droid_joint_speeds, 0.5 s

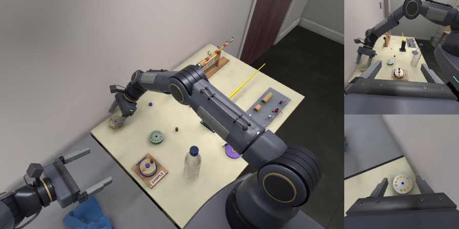R joints 4 84 -19 39 52 55 74, 708 -111 55, 25 64 -73, 93 -36 0, 77. L joints 7 41 -8 99 54 74 42, 456 87 277, -8 -93 -35, -100 8 2, 110. Torso joints 540. Base. Camera 122 108 882, 41 -40 -82, -73 -69 -2

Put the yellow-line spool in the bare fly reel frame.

[0.06, 0.15, 0.01, -0.16, -0.01, 0.00, 0.00, 0.30, 0.00, 0.00, 0.00, 0.00, 0.00, 0.00, 0.00, 0.00, 0.000, 0.000, 0.000, 0.000]
